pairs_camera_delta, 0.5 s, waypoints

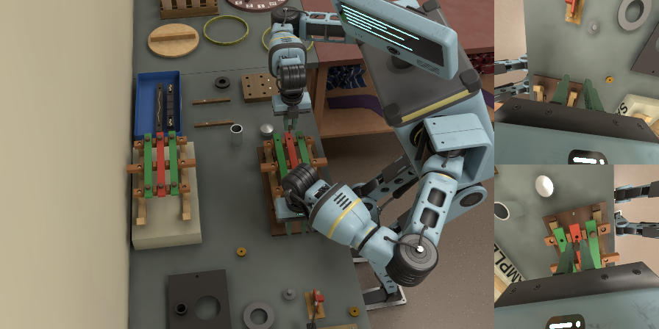R 135 -122 1799, 2 63 78, 99 -10 6, 13. L 131 173 1527, 2 64 77, -99 10 -6, 28. Base. Camera 1459, -2 -64 -77

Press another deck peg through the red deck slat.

R: position x=+0 y=+8 z=+7 rotation rx=-0.4 ry=+0.0 rz=+0.0 grip=-13 | L: position x=+0 y=-1 z=+0 | base forward=+0 left=+0 turn_left=+0.0
